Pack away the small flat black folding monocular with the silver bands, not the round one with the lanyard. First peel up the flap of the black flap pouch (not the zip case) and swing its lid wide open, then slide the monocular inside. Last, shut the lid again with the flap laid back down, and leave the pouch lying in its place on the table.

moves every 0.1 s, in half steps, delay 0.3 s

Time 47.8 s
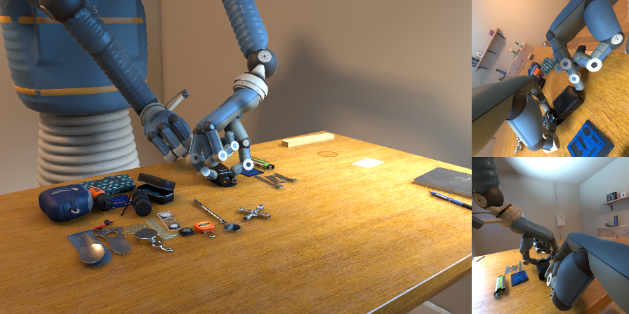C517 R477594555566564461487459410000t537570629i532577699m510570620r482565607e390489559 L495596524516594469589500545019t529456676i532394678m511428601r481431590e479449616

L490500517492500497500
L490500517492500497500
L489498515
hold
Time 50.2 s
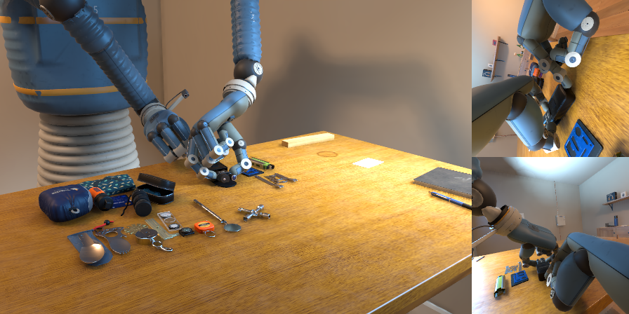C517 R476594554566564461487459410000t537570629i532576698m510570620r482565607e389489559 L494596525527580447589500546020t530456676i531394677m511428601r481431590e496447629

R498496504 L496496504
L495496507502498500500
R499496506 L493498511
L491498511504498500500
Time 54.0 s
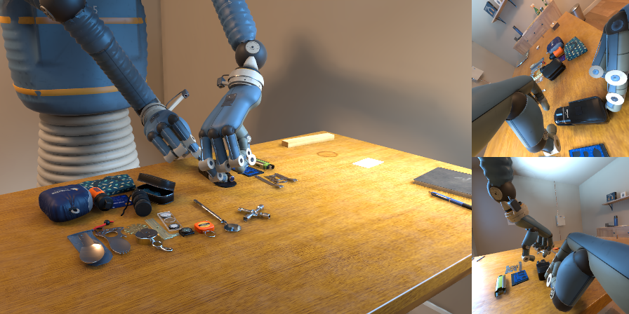C517 R476594555566564461487459410000t536569629i532576698m510570620r482565607e390489559 L500593519522597493557494582026t529461676i530389678m511430619r481435606e469446611

L509504525512468517500
L503502528507476511500e512522503
Re500502502 L493502531505486508500e511508505
L487502533e511500505
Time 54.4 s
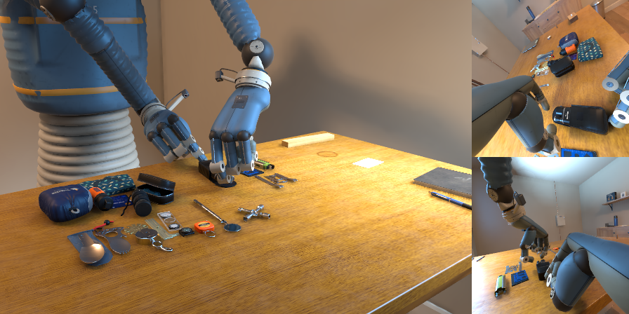C517 R476594555566564461487459410000t536569629i532576698m510570620r482565607e390489559 L502594521510599506540490591026t529461676i530389678m511430619r481435606e466450609

L482502536
L482502536
L481502534
L481502534502500498500
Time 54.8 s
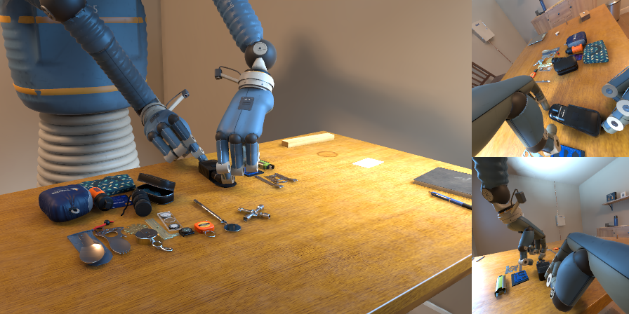C517 R477594555566564461487459410000t536569629i532576698m510570620r482565607e390489559 L501595526503599510530489595026t529461676i530389678m511430619r481435606e467449610

L479500534504500500500
L480500536506500499500
L479498534506500499500
L481498532506502499500
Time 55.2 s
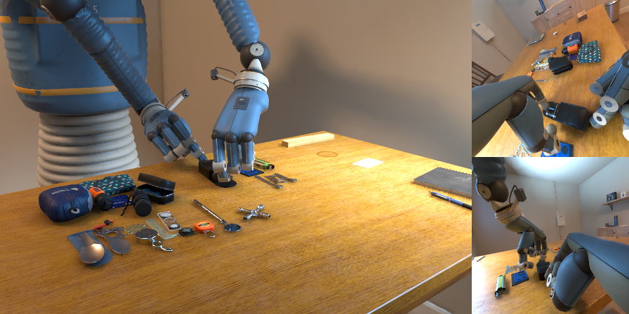C517 R477594555566564461487459410000t536569629i532576698m510570620r482565607e390489559 L499597532504599510530489595026t529461676i530389678m511430619r481435606e468443611

L483498530
L487498525506500499500
L488496521
L492496517504500500500
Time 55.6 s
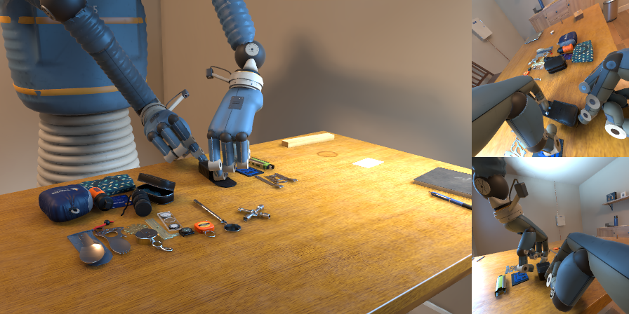C517 R477594555566564461487459410000t536569629i532576698m510570620r482565607e390489559 L496597537504599513529487595026t529461676i530389678m511430619r481435606e467440610

L493496511
hold
Ri500503501
Li500501500
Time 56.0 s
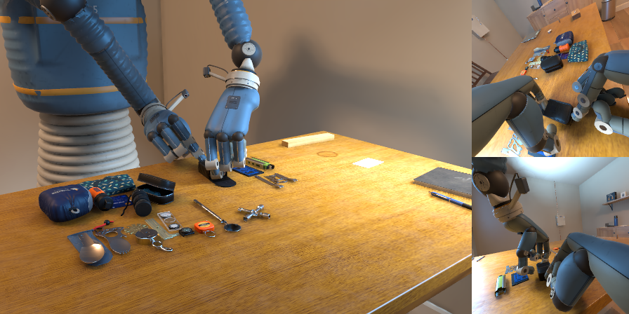C517 R476594555566564461487459410000t536569629i532576698m510570620r482565607e390489559 L494597540505599515529485594026t529461676i530389678m511430619r481435606e466438610

Ri500503500
hold
hold
Ri499504501 L505490489
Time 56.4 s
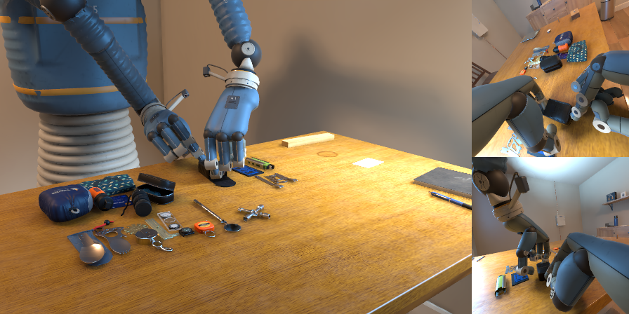C517 R476594555566564461487459410000t536569629i532576698m510570620r482565607e390489559 L494597541505599515530484594026t529461676i530388678m511430619r481435606e466438610

L512484475498500500500
L520480458
Ri500502500 L525478449496500500500e503550494
Ri500501500 L530480443e504558496
L532484440496500498500e510562501
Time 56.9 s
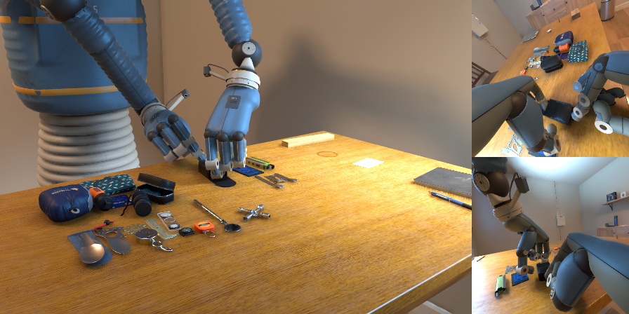C517 R476594555566564461487459410000t536569629i532577698m510570620r482565607e390489559 L495596539504599515530484594026t529461676i530389678m511430619r481435606e465439610

L532492440494500499500e512576501
L529502445
L520512460492500501500
L512520475
